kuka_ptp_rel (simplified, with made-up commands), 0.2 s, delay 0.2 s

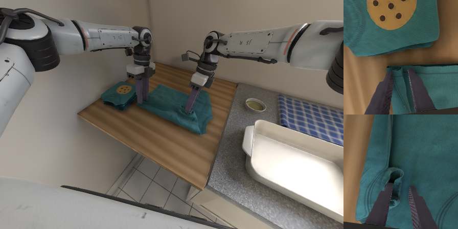R joints 107 0 -124 53 -38 77 -35, 524 12 29, -21 20 -96, 93 -26 -26, 32. L joints 105 22 -121 57 -62 93 -81, 541 243 25, -25 8 -97, 92 -30 -26, 30. Torso joints 336. Base. Head 12 49. Camera 147 16 402, 65 13 -75, 20 -98 0

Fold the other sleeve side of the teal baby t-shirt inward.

R: PTP_REL {A1 -0.42, A2 -0.31, A3 0.05, A4 -1.38, A5 -0.05, A6 0.66, A7 -0.61}
L: PTP_REL {A1 -0.26, A2 -0.48, A3 0.07, A4 -0.92, A5 -0.11, A6 -0.04, A7 -0.31}
